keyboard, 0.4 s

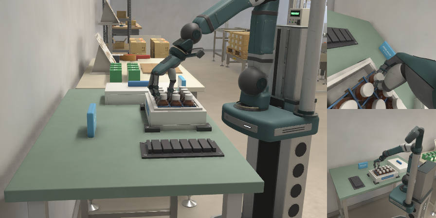R 4 287 1277, 1 100 -2, -91 0 -41, 21, tips 15 27 124, 21 63 126, 4 64 125. Base. Camera 393, 0 26 97, 100 -2 0

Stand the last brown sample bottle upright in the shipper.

> f2 z5 thumb 0 -13 2 index 0 10 2 middle 0 6 2
